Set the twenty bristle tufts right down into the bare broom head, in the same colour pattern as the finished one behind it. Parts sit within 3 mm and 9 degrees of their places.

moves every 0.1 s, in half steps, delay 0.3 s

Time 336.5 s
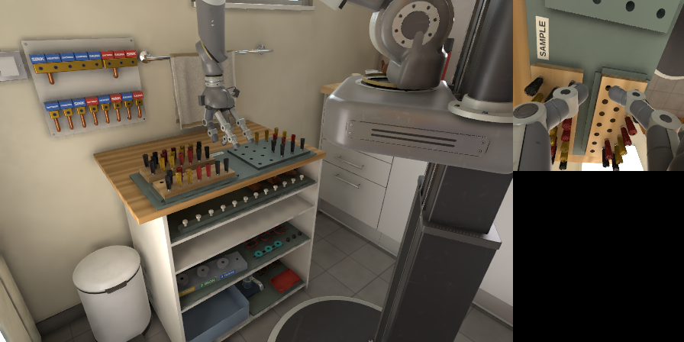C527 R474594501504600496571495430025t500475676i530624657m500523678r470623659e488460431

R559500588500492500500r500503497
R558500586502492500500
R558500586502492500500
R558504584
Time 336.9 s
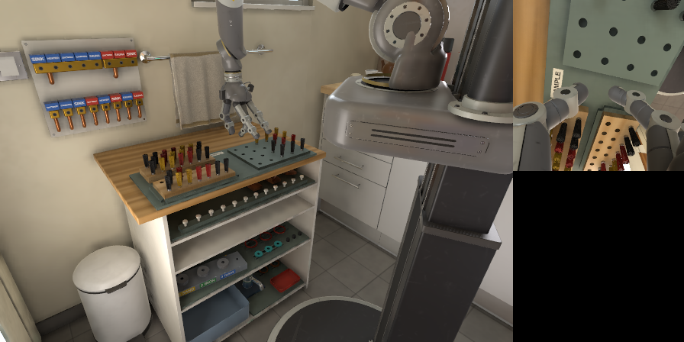C527 R489594523504600496577494436025t500475676i530624657m500523678r470623659e494462448

R551510575500498502500
R536518552
R519522528
R507516509
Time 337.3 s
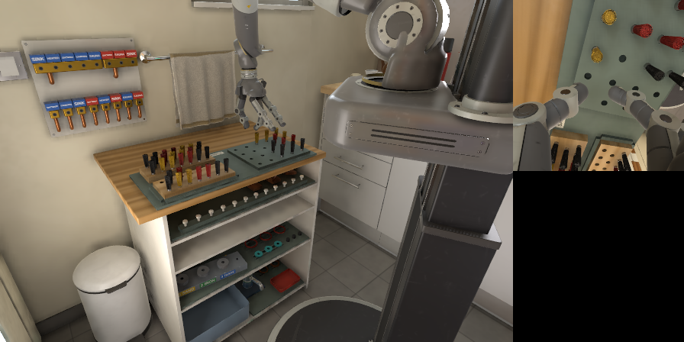C527 R500595539504600496579494439025t500475676i530624657m500523678r470622659e502468461

hold
hold
hold
R498512500
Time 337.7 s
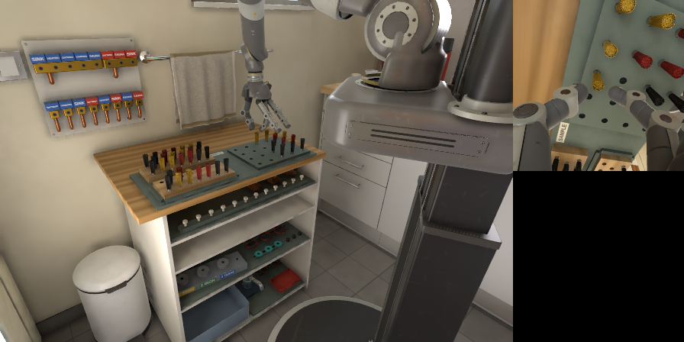C527 R503599542504600496579495439025t500475676i530624657m500523678r470622659e503471465

R498524500t500505499m500496500r500502498
R500528500t500506499
R500526500t500506500m500496500
R500514500t500505500m500496500r500503497
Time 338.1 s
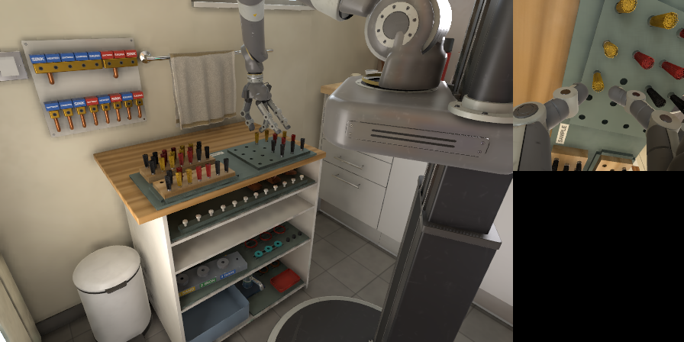C527 R503602542504600496579495439022t500476676i530624657m500521678r470622660e503473465

Rt500505500m500496500
R500500500t500502500m500499500
R500498498t500502499i500498502m500496498r500502498
R500486498i500493506r500499500
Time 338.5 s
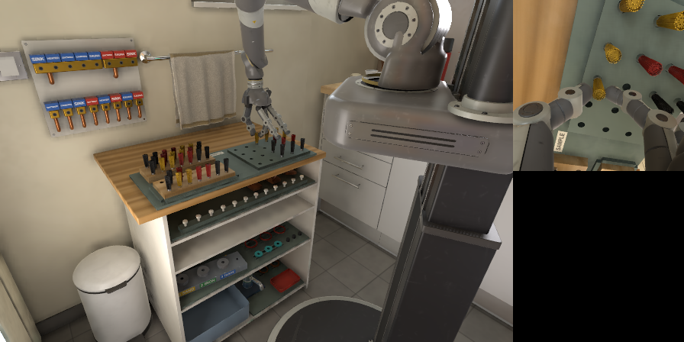C527 R503605542504600496579495439014t500481676i530624657m500518678r470621660e503475466

R498472498t500503499i500493506m500494498r500498501
R495460491i500494505m500495499r500499501
R487456477i500495504
R470466453500506498500i500496503r500502498
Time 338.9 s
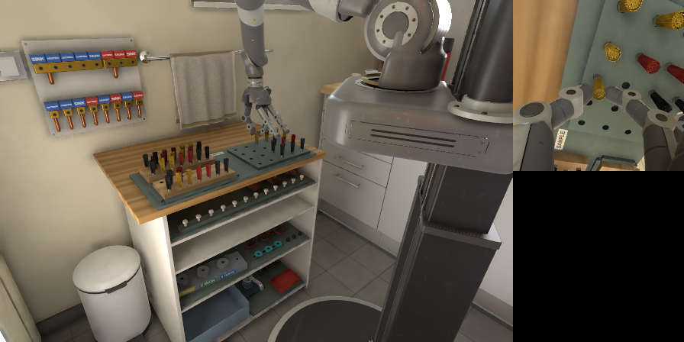C527 R503602542504600497579495439013t500481676i530619662m500517678r470616664e503473465

R454478431500510498500
R446490418500510500500
R445496412500510500500i500498501r500496502
R445498412500512498500r500495504
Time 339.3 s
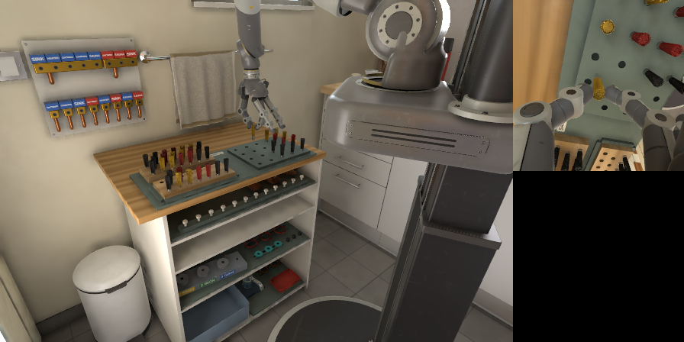C527 R496594532504600497577495436013t500482676i530614665m500517678r470616664e499465456

R443500412498512498500i500498501r500495503
R443502412498510500500
R445502414500510500500
R445500414500512500500e482486436
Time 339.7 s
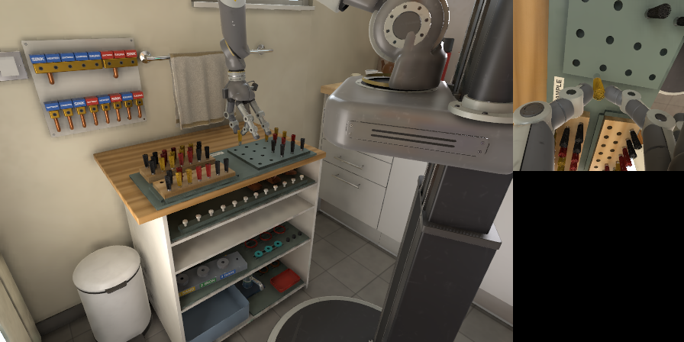C527 R483594513504600497571495430013t500482676i530612667m500517678r470612667e492461440

R443498412498512500500
R443500412498510500500
R445502412498510498500
R443500412
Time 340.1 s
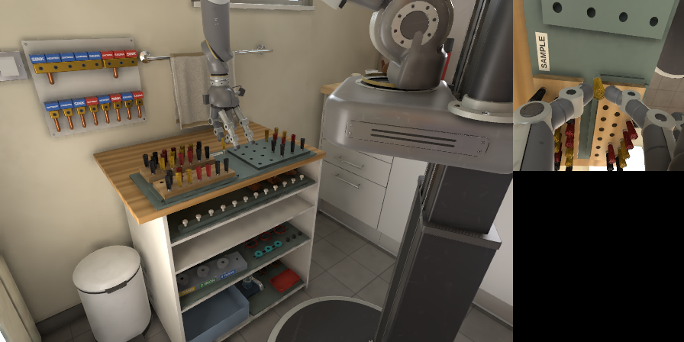C527 R469594491503600496563495423013t500482676i530611667m500517678r470610668e487458426

R444500414
R448506420
R455512429
R468516451
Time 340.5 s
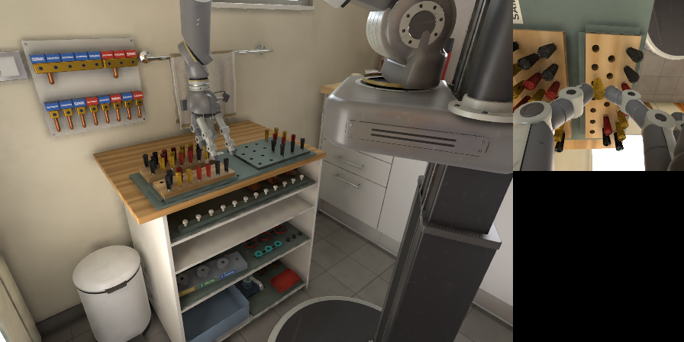C527 R457594471504600495561494421013t500482676i530611667m500517678r470610668e484458410

R483518474500500502500
R493514491
hold
hold
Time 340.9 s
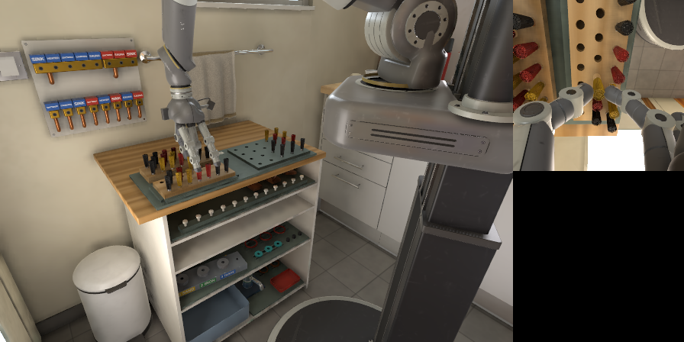C527 R451597462503600496561495421013t500482676i530611667m500517678r470610668e483460402

hold
R502504500
R502508500
R500510502
R500510502
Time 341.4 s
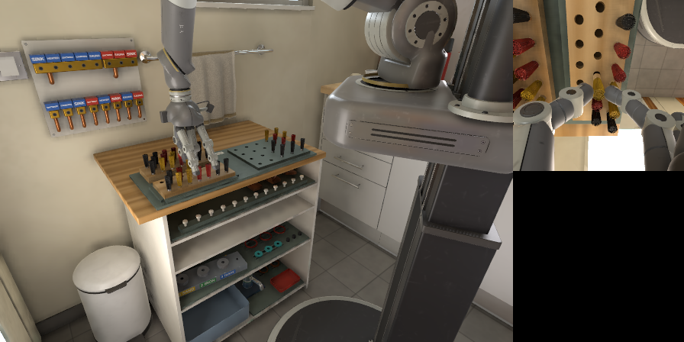C527 R451598462503600496561495421013t500482676i530611667m500517678r470610668e482461402

R500506500
hold
hold
hold
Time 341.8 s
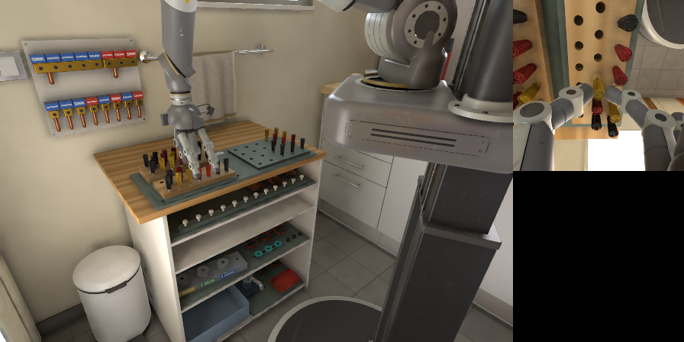C527 R451600462503600496561495421013t500482676i530611667m500517678r470610668e482462403

R500506500
R500512500i500499501m500497499
R500510502t500501500i500499500m500499500
R500506502t500499500i500500499m500501500
Rt500498500i500501499m500502500
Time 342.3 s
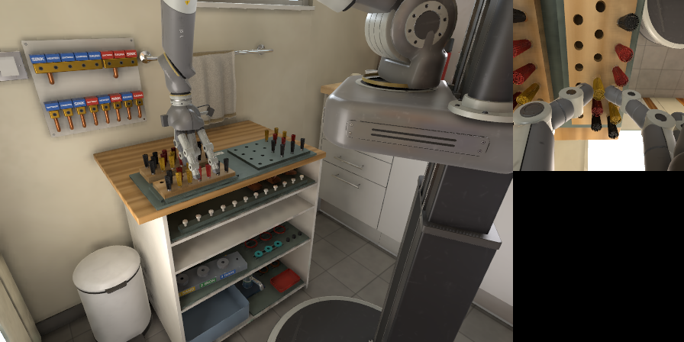C527 R450602462503600496561495421013t500482676i530611667m500517678r470610668e481463403

R500498500t500496500m500503500
R500484500t500496500m500503500
R504470504t500496500i500504498m500503500r500505497
R514464518t500496500i500508495m500503500r500509494
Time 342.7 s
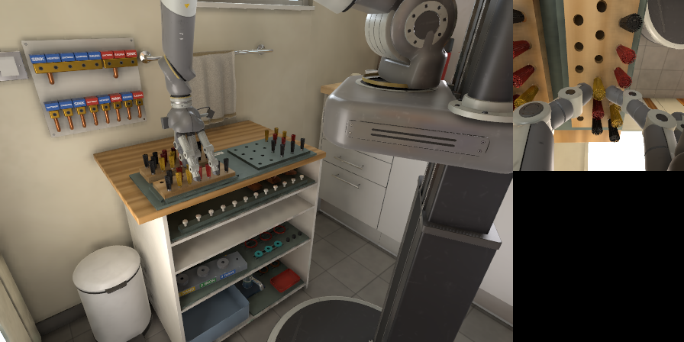C527 R450602462503600496561495421017t500480676i530612667m500520678r470610668e481463403

R525468537i500509493m500502500r500510493
R541480560500496500500i500507494r500508493
R553492574500492500500r500506495
R558498582500492500500i500503497
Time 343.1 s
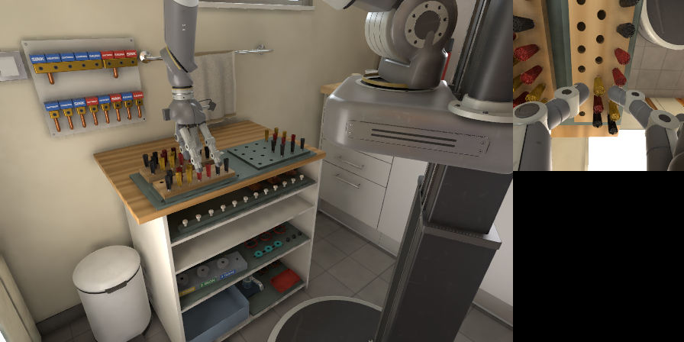C527 R453595466503600496561495421025t500475676i530619662m500523678r470618662e483458405

R558500584500492500500i500502498e512498571
R558500584500492498500e514500571
R558500584500492500500
R558500582500492500500
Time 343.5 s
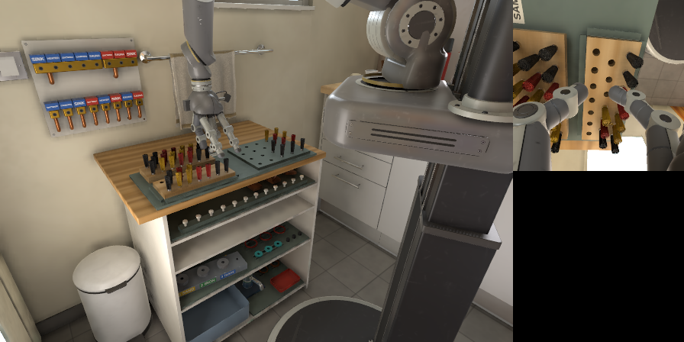C527 R468594486503600496566495425026t500474676i530624657m500523678r470624657e486457419

R556500582502492500500
R558500582502492500500
R558500582500492500500
R558500582500492500500
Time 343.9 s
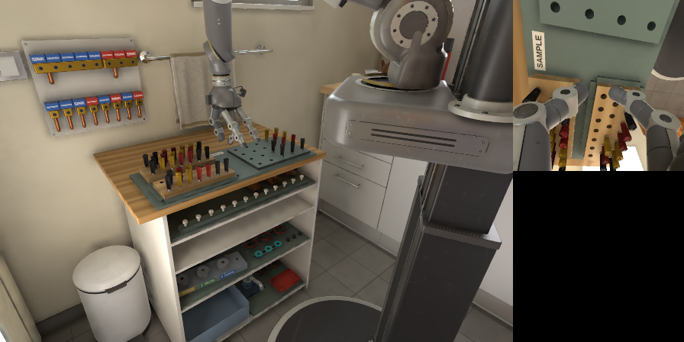C527 R479594502504600496570495429026t500474676i530624657m500523678r470624657e490458434

R558500584502492500500
R558500582502492500500
R558498582500492500500
R556498582500492500500
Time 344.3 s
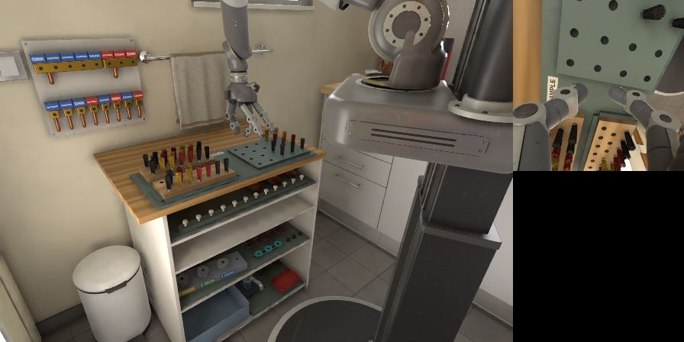C527 R492594521504600496575494434026t500474676i530624657m500523678r470624657e495461448

R556502582502492500500
R553504576
R548510569
R534518546
